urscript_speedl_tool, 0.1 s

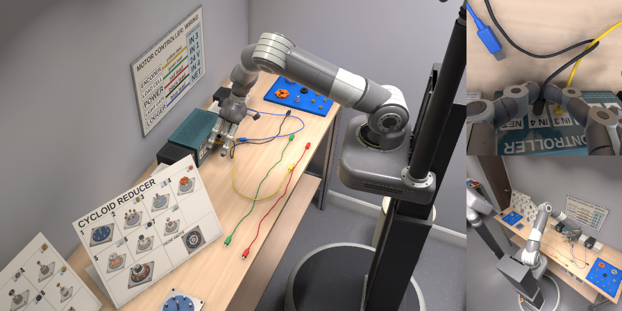R -44 1294 1519, -26 96 -10, -33 -19 -92, 2, tips 0 -18 174, 30 100 175, 0 8 175, -30 97 175. Camera 1346, -1 68 74, 100 1 0

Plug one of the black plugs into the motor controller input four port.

speedl(in_tool([-0.023, -0.001, -0.008, 0.00, 0.00, 0.00]), a=5)
rq_move(255)
set_thumb([0.000, 0.000, 0.000])
set_index([0.000, 0.000, 0.000])
set_middle([0.000, 0.000, 0.000])
set_ring([0.000, -0.028, 0.012])
